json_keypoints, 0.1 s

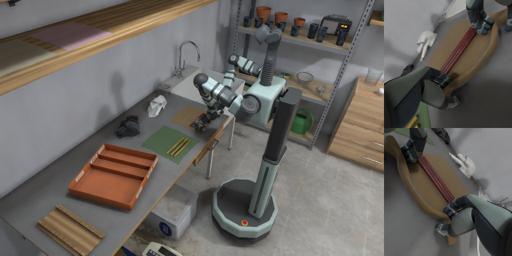R 410 -76 863, 2 3 -100, 99 12 2, 30, tips 13 18 105, 18 61 105, 3 61 105, -11 61 102. L 408 86 862, 0 -2 -100, -99 13 0, 31, tips 12 -17 104, 18 -61 105, 3 -60 105, -11 -61 102. Base. Camera -305 1377 2039, 41 -67 -62, -84 -54 3
{"right": {"points": [408.3, -79.6, 982.5, 385.3, -79.5, 862.1, 435.1, -73.4, 863.1], "thumb": [12.7, 17.8, 104.7], "index": [17.8, 60.7, 105.1], "middle": [3.3, 60.7, 105.4], "ring": [-10.7, 60.6, 102.5]}, "left": {"points": [407.3, 88.3, 982.2, 382.5, 89.7, 862.1, 432.6, 83.1, 862.3], "thumb": [12.5, -17.3, 104.4], "index": [17.7, -61.1, 105.0], "middle": [3.3, -59.7, 104.8], "ring": [-10.7, -60.7, 101.9]}, "base": [0.0, 0.0, 0.000]}

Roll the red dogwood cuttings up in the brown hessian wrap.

{"right": {"points": [408.7, -79.7, 979.7, 392.3, -78.8, 859.4, 428.6, -74.3, 860.1], "thumb": [13.7, 31.8, 101.7], "index": [17.8, 53.7, 104.1], "middle": [3.3, 55.7, 104.4], "ring": [-10.7, 54.5, 102.5]}, "left": {"points": [409.2, 89.2, 980.6, 386.7, 90.2, 860.6, 431.0, 84.4, 860.6], "thumb": [12.5, -19.3, 104.4], "index": [17.7, -60.1, 105.0], "middle": [3.1, -58.6, 105.1], "ring": [-10.7, -59.7, 101.9]}, "base": [0.0, 0.1, 0.000]}
